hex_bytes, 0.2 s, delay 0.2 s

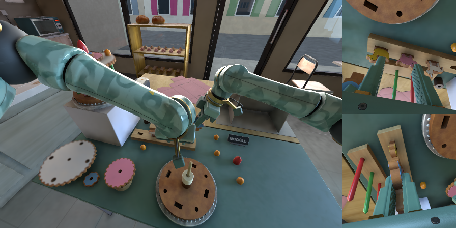R 109 357 355, -32 94 8, -22 0 -97, 12. L 19 365 271, 7 92 38, -99 1 16, 41. Base. Head 0 41. Camera 536, 0 66 75, 100 0 0

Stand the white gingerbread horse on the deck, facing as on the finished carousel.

98389F7D2820812835EDC75E86587176987265CA69800800800800800
